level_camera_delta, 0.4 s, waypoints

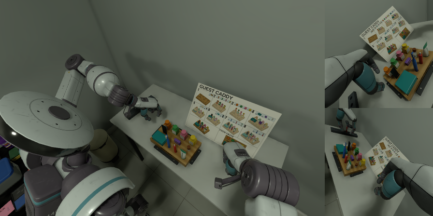R 176 603 208, 1 100 1, 10 -1 99, 4, tips 21 41 153, 24 76 155, 9 54 93. L -140 660 527, 4 100 3, -91 5 -41, 20, tips 21 -30 153, 22 -86 154, 9 -55 91. Camera 1634, -10 74 66, 99 13 0

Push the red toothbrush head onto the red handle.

R500500500500500500499t500500500i500500500m500500500 L451520589499545501500t500500500i500499500m500500502
